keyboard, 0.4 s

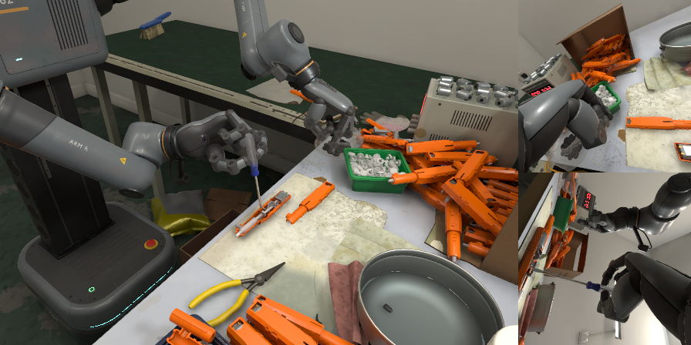R -1 306 477, 66 3 -75, 68 -46 57, 1, tips 17 33 107, 25 56 108, 6 45 63, -14 43 57. L 152 362 612, 2 98 -19, -98 6 17, 0, tips 24 -44 81, 24 -48 124, 6 -44 75, -13 -40 67. Camera 1192, 1 57 82, 100 -2 0

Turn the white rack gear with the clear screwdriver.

R> f3 x1
